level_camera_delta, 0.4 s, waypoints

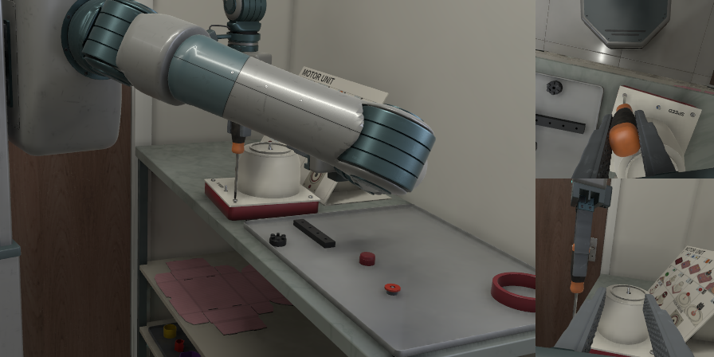R 95 356 1477, -42 5 91, 91 0 42, 50. L -42 351 1548, 0 100 0, -71 0 70, 29. Base. Camera 554, 2 28 96, 100 -5 0

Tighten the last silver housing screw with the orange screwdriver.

R500500500499500500500 L498508502500463500490 B500500500
